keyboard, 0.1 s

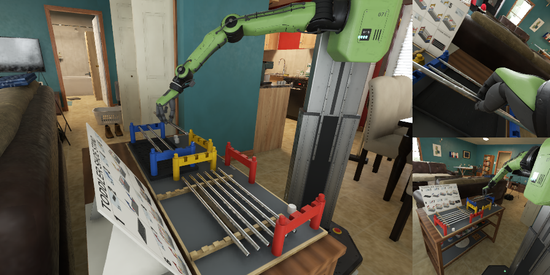R -167 265 943, 7 100 0, -87 6 -49, 7, tips 14 34 126, 20 56 126, 6 57 126, -10 40 66. Base. Camera 441, 1 34 94, 100 -3 0

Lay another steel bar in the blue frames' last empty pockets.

> f9 w1 k1 j2 x7
